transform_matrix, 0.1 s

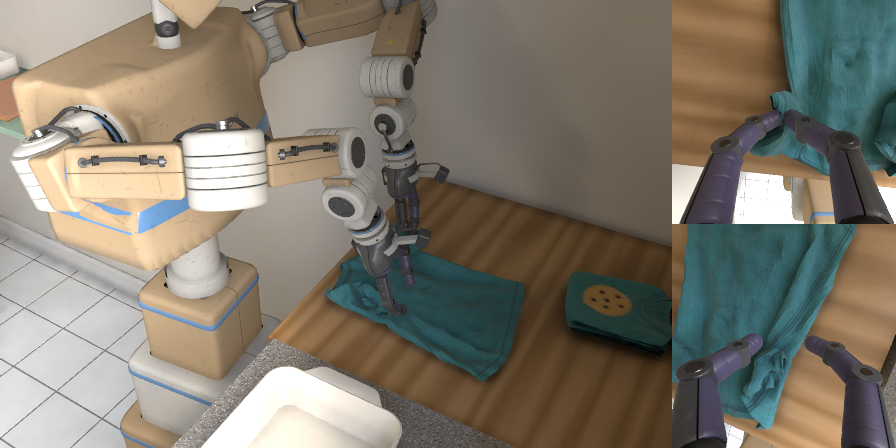R 449 -29 989, 32 25 -91, 13 -97 -22, 40, tips 0 -29 146, 0 28 147. L 394 164 972, 21 1 -98, 5 -100 0, 0, tips 0 7 147, 0 -9 148. Base. Camera 693 -826 1720, -34 74 -58, 91 42 0
right matrix: 0.939 0.127 0.320 0.449 0.045 -0.966 0.254 -0.029 0.341 -0.224 -0.913 0.989; gripper: 0.040; thumb: 0.000 -0.029 0.146; index: 0.000 0.028 0.147
left matrix: 0.977 0.052 0.205 0.394 0.051 -0.999 0.011 0.164 0.205 0.000 -0.979 0.972; gripper: 0.000; thumb: 0.000 0.007 0.147; index: 0.000 -0.009 0.148
base: 0.000 0.000 0.000

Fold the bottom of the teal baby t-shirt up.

right matrix: 0.917 0.123 0.379 0.470 0.039 -0.974 0.221 -0.038 0.396 -0.188 -0.899 0.987; gripper: 0.039; thumb: 0.000 -0.028 0.146
left matrix: 0.978 0.043 0.203 0.394 0.046 -0.999 -0.010 0.147 0.203 0.019 -0.979 0.976; thumb: 0.000 -0.012 0.137; index: 0.000 0.019 0.132
